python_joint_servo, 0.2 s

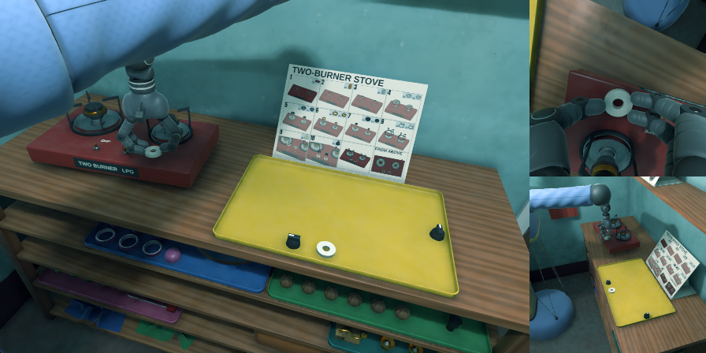R joints 97 22 -112 107 -70 1 62, 689 -29 117, -1 -1 -100, -36 93 0, 34, tips 0 -29 159, 15 28 160, -15 26 160. Torso joints 750. Base. Camera 13 -562 677, 75 24 -61, 33 -94 5
arm.servo_j([1.691, 0.389, -1.953, 1.863, -1.228, 0.017, 1.085])
arm.gripper.move(0.034)
arm.move_thumb(0.000, -0.029, 0.159)
arm.move_index(0.015, 0.028, 0.160)
arm.move_middle(-0.015, 0.026, 0.160)
torso.move(0.750)
base.move(0.000, 0.000, 0.000)

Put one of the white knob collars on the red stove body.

arm.servo_j([1.681, 0.294, -1.931, 1.800, -1.228, 0.034, 1.149])
arm.gripper.move(0.019)
arm.move_thumb(0.000, -0.025, 0.157)
arm.move_index(0.015, 0.022, 0.158)
arm.move_middle(-0.015, 0.023, 0.158)
torso.move(0.751)
